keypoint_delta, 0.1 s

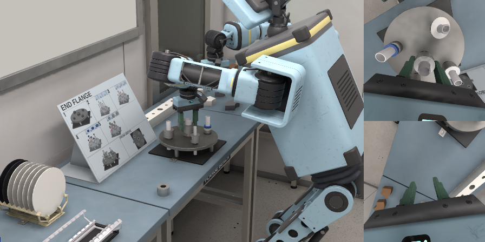R 134 742 2216, 0 100 -1, -95 -1 -31, 44. L 20 814 1968, 0 100 0, -89 0 -45, 48. Base. Camera 908, 0 37 93, 100 1 0

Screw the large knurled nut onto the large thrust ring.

R500500500 L500509500507500504493500496 B500500500
